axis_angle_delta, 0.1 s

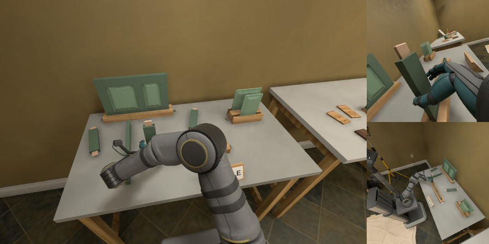R 506 190 137, 92 -3 -40, -3 -100 2, 57, tips 13 4 105, 18 74 105, 3 74 106. Base. Camera 32 144 663, 72 -13 -68, -18 -98 0

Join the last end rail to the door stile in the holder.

position: -3.0 -0.3 1.9; gripper: 5.6; thumb: 0.0 0.1 0.0; index: 0.0 -0.1 0.0; middle: 0.0 0.1 0.0
base: 0.0 0.0 0.0
